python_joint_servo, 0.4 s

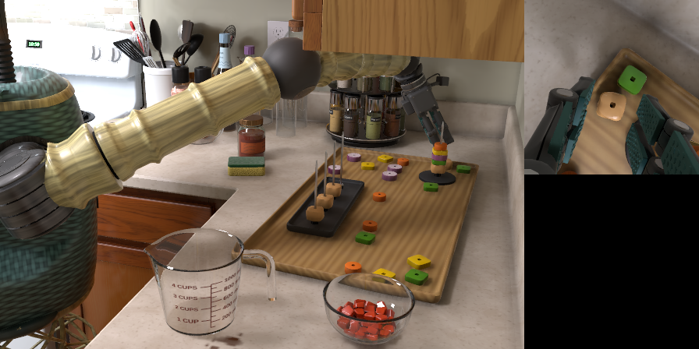R joints 114 5 53 51 103 68 65, 1069 -41 1007, 44 -20 -87, -40 -92 1, 43. Torso joints 521. Base. Camera 76 -1314 1490, 34 87 -36, 93 -37 0
arm.servo_j([1.986, 0.094, 0.924, 0.888, 1.805, 1.179, 1.139])
arm.gripper.move(0.043)
torso.move(0.521)
base.move(0.000, 0.000, 0.000)

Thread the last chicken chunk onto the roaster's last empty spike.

arm.servo_j([1.942, 0.080, 0.926, 0.796, 1.797, 1.160, 1.074])
